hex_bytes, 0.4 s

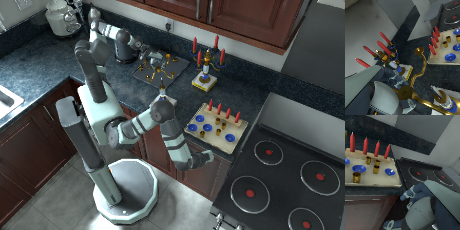R 137 1074 587, -13 91 39, 95 0 30, 32, tips 13 9 104, 12 70 105, 5 37 62, -9 34 55. L -94 920 1073, 7 98 -17, -93 0 -37, 24, tips 12 -21 104, 20 -56 105, 6 -59 105, -8 -36 47. Base. Camera 1212, -1 78 62, 100 1 0

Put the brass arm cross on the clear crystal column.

8008008008008008009AB8008008008008008008008008008008008008DE80886C7F7801817E488147FA7F58008008007FE8027EB800800800800800800
